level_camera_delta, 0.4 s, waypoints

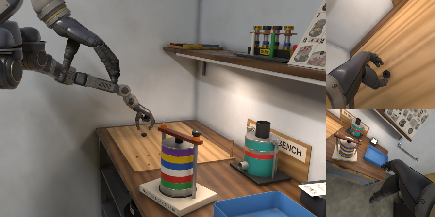R -171 114 758, 0 100 0, 99 0 17, 96, tips 15 -12 123, 21 106 124, 4 106 125, -13 107 122, -28 104 102. L -93 529 1725, 0 100 0, -97 0 -26, 45, tips 15 -17 124, 24 -76 125, 6 -77 125, -10 -40 66, -21 -39 59. Base. Camera 589, 0 24 97, 100 -2 0

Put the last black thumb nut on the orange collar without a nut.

R500500500t500500500 L497524502500500500492t500496500i500501500m500502500r500499500l500499500 B500500500
